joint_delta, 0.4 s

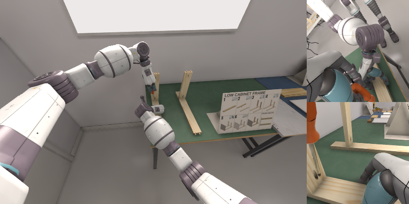R joints 32 0 -39 84 -33 -94 125, 723 -5 820, 53 9 -84, 15 -99 -1, 34, tips 21 20 153, 21 94 154, 9 56 79. L joints 85 27 -76 75 -78 88 63, 746 38 1047, 35 -17 -92, 88 40 26, 10, tips 19 -43 152, 34 -78 155, 9 -70 154. Torso joints 557. Base. Head 2 46. Camera 125 3 1538, 69 3 -72, 4 -100 0

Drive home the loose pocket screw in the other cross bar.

R500500499500499500500485t502530494i504471494m500500500 L433576555620438244945490t511475490i496522491m500505498 B500500500
